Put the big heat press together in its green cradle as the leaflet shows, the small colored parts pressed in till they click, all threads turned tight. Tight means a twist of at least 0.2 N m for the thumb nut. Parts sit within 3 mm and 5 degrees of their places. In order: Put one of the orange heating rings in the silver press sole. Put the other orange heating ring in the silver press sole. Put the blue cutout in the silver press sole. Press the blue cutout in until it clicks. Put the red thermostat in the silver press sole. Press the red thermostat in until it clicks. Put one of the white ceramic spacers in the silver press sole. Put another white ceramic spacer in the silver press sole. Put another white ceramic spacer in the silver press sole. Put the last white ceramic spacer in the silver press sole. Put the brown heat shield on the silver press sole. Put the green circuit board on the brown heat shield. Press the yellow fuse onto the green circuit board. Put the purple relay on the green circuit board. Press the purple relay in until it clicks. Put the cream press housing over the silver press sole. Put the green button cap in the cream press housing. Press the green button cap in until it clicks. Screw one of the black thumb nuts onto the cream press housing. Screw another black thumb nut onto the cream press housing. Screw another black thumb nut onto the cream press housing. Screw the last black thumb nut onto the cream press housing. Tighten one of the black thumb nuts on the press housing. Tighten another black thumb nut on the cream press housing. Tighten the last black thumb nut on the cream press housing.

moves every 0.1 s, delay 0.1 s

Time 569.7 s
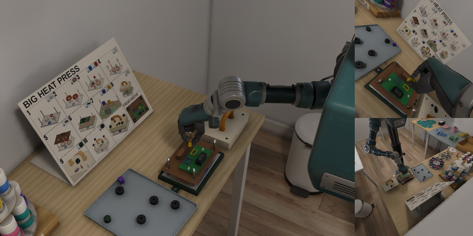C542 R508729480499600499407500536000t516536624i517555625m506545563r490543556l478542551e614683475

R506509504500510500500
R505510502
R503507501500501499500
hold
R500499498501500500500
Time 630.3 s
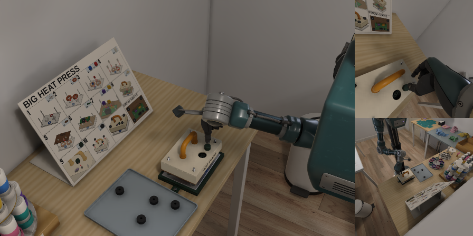C542 R521730485500600500504500600007t515531625i516562625m506543574r490540566l479539560e600698450

Rt500505500i500496500
Rt500505500i501495500
Rt500501500i500499500
R501496499500498500500t500491500i499508500
R501491498500496500500t500485500i499515500
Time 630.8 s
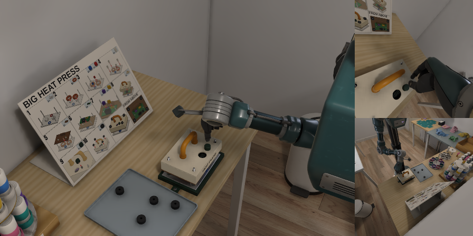C542 R521730485500600500504500600000t515536625i516557625m506544574r490540566l479539560e601698450

R499483498500492500500t500486500i499515500
R497476497500487500500t500491500e505494516
R492471495500483500500e502493520
R487470492500481500500e497493519
R481473488500481500500
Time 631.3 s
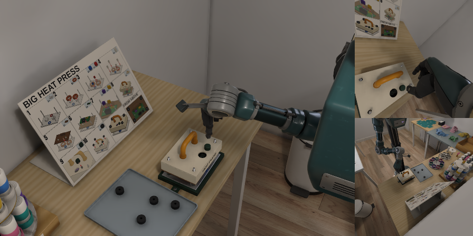C542 R519719484500600500483500599023t515520625i515574625m506544575r490540566l479539560e601695457

R475476485501480500500
R469481482500480500500
R464484481500480500500
R459488478500480500500
R456492476500480500500
